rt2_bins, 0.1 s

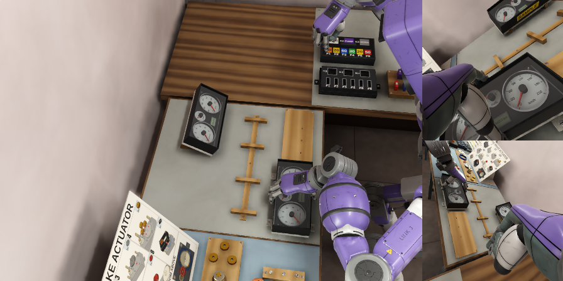R 401 -241 1022, 0 0 -100, 68 73 0, 0, tips 21 45 81, 17 48 125, 6 43 74, -10 40 66. L 448 151 795, 0 -3 -100, -100 -3 0, 96, tips 15 15 121, 21 -107 123, 4 -102 126, -12 -102 122. Camera 472 863 1996, 17 -58 -80, -98 -20 -6

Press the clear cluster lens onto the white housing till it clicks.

0 128 128 128 128 128 128 255 128 128 128 128 128 128 128 128 128 128 128 128 128 128 125 128 127 128 19 129 125 128 128 128 128 128 127 128 128 128 128
